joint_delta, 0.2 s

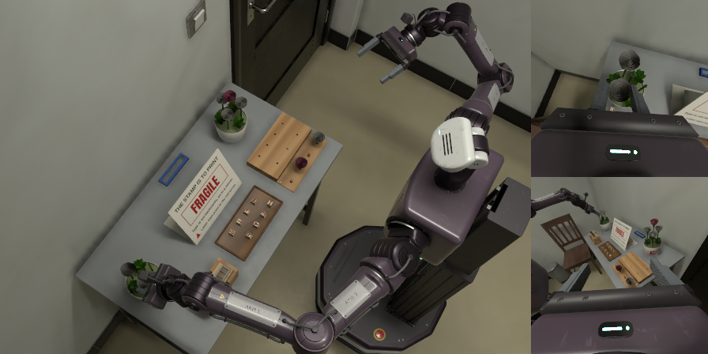R joints -12 67 56 123 -77 42 -101, 397 -267 1142, 41 83 -38, 87 -48 -13, 110. L joints 119 77 -123 73 -46 5 -82, 616 598 956, 65 9 -75, 16 -99 2, 37. Torso joints 649. Base. Camera 165 786 2565, 19 -37 -91, -84 -53 3

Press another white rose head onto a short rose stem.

L500499500499500501500510 B500500500
